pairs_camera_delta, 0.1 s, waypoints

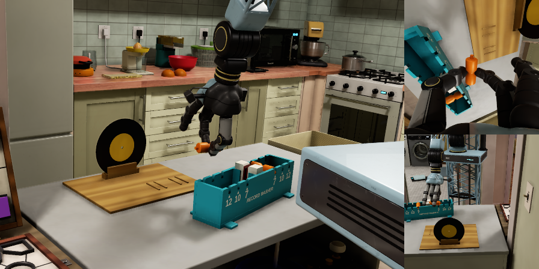R 20 21 1260, -21 85 49, -43 -53 74, 15, tips 0 -22 175, 30 94 176, 0 16 177, -30 95 176. Camera 486, 7 -97 -25

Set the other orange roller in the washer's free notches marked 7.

position x=+14 y=+0 z=-20 rotation rx=+0.8 ry=+13.0 rz=+3.4 grip=-14 thumb thumb_x=+0 thumb_y=+12 thumb_z=-4 index index_x=+0 index_y=+0 index_z=+0 middle middle_x=+0 middle_y=-18 middle_z=-7 ring ring_x=+0 ring_y=+0 ring_z=+0
